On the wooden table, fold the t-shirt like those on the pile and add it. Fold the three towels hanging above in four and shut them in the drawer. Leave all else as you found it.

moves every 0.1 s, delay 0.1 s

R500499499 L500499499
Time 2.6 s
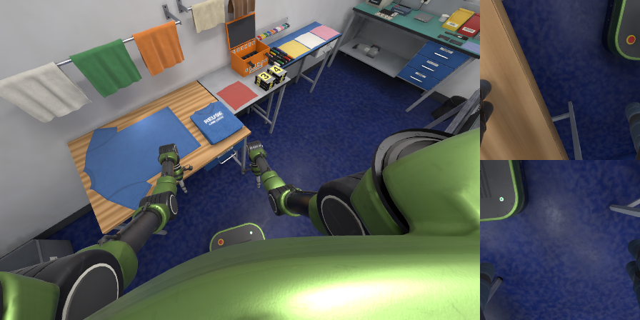C562 R522738348500600500472500596126t500425646i512574647m488574647e541650288 L413730338500600500528500404126t500575645i512426647m488426647e430641278 E484562

E510496
E534487
E567475
E600463
E620456
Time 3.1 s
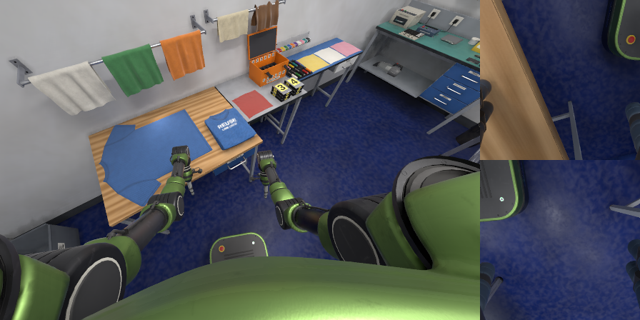C559 R540739342500600500488500599126t500425646i512574647m488574647e549651279 L430731349500600500512500401126t500575645i512426647m488426647e437641287 E494559

E625454
E611459
E582470
hold
hold
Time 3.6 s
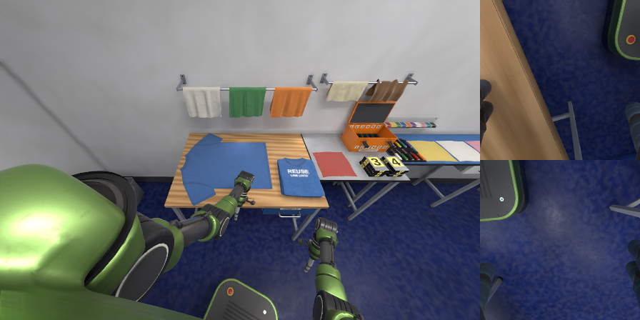C547 R591742299500600500543500590126t500425646i512574647m488574647e565654242 L503734365500600500456500410126t500575645i512426647m488426647e476645309 E526547

hold
hold
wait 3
R500498499502503499500t500502501i500498501m500498501 L499497499502497499500t500497501i500502501m500502501
R500496498505507498500t500510503i500493502m500493502 L499494498504493497500t500490504i500508503m500508503
R500491497508512497500t500504501i500498501m500498501 L499489497507488495500t500495501i500503501m500503501
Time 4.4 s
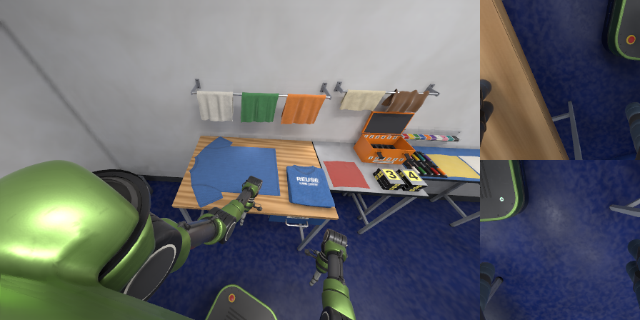C546 R594743295500600500548500588126t500425646i512573647m488573647e565655239 L509735364500600500453500412126t500575646i512426647m488426647e479646309 E529546

R500487495511517496500t500511503i500491502m500491502 L498484495509483493500t500489504i500509503m500509503
R501482494512520496500t500498498i500500499m500500499 L497480493511481492500t500503497i500499498m500499498
R501480494513521496500t500499497i500499498m500499498 L496478491511479491500t500502497i500500498m500500498
R502479494511522497500t500498497i500501498m500501498 L496478491508478492500t500503497i500499498m500499498
R502481494508523499500t500502499i500498499m500498499 L496480491505477493500t500498499i500502499m500502499
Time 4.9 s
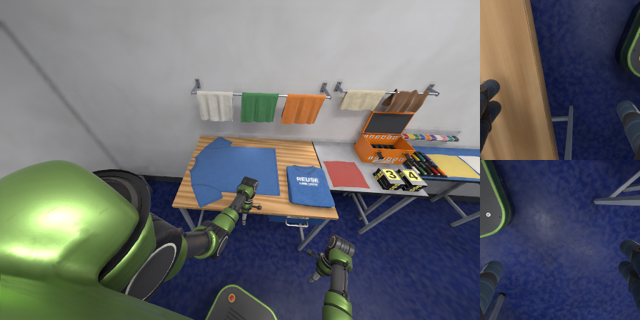C546 R595738294506599513565486575118t500432647i512567648m488567648e561658228 L509729363507599512472514405119t500568647i512432648m488432648e471652298 E529546

R502482494506523502500t500504500i500496500m500496500 L496482490501476494500t500496500i500504500m500504500
R503483493504523503500t500505500i500496500m500496500 L495484487499475495500t500496500
R503483492503523504500i500496500m500496500 L494483484498475495500t500496500i500504500m500504500
R503482491503524504500t500509501i500494501m500494501 L493482481498475495500t500496500
R503481490503524504500t500521502i500484502m500484502 L491482478498475495500t500496500i500504500m500504500
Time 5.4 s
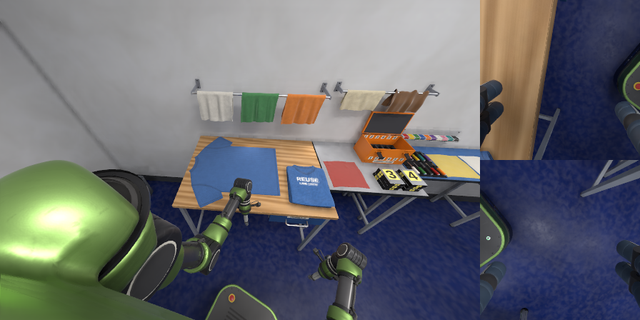C546 R596731292510598518584482551108t500437646i512562647m488562647e557659220 L507722359510598518505518402110t500564646i512437647m488437647e465656288 E529546

R502480489503524505500t500502500i500497500m500497500 L490482476497474495500t500496500i500503500m500503500
R503480489502524505500t500503500i500498500m500498500 L490482475497474495500i500503500m500503500
R503480489502524505500t500503499i500497499m500497499 L491482475497474495500t500492501i500506501m500506501
R503480490502524504500t500499499i500502499m500502499 L491482475497475495500t500479500i500515501m500515501
R503480490502523504500t500508500i500494500m500494500 L490483476497475495500t500498499i500503499m500503499
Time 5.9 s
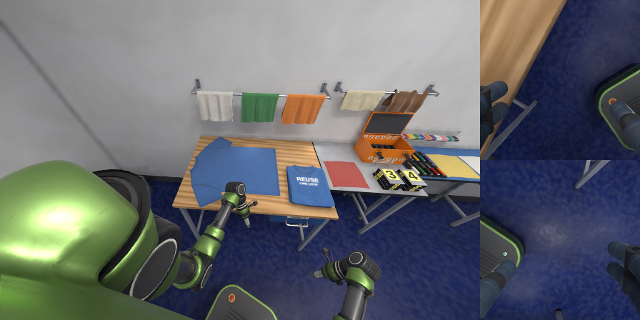C546 R597724289510598518597486521088t500448647i512554648m488554648e554659216 L504715351509598519539514409098t500558646i512442647m488442647e460658277 E529546

R502481489501523504500t500495499i500501499m500501499 L490484477497475496500t500499499i500500499m500500499
R502482490500523505500t500497499i500499499m500499499 L490484477496475497500t500507499i500498499m500498499
R502482490499523505500 L491484477496475498500
R503482490499523505500t500499500 L491485477495475498500t500501500i500502500m500502500
R503482490499523505500t500506500i500496500m500496500 L490485477495475499500t500495500i500502500m500502500
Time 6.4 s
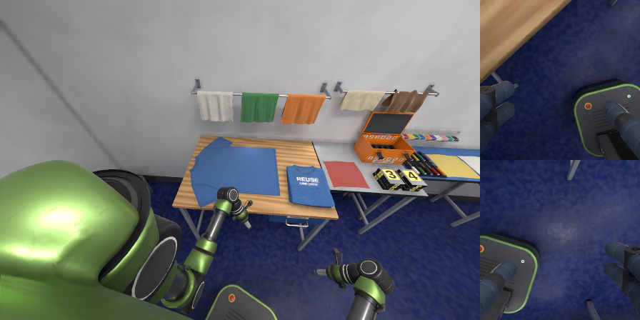C546 R599716285509598516599492490088t500447645i512552647m488552647e551659213 L501709342508598517568507427088t500552645i512448647m488448647e455659265 E529546

R502482490498523505500t500503500i500497500m500497500 L490485477495474498500t500497500i500503500m500503500
R502482489498524505500t500511500i500491500m500491500 L490485477495474499500t500492500i500506500m500506500
R502482490498523504500t500501500i500498500m500498500 L490486476495475498500t500484499i500513500m500513500
R502483489498523504500t500507500i500495500m500495500 L489487476495475499500t500496500i500502500m500502500
R502484490498523505500t500499500i500499500m500499500 L489488477495475499500t500503500i500500499m500500499
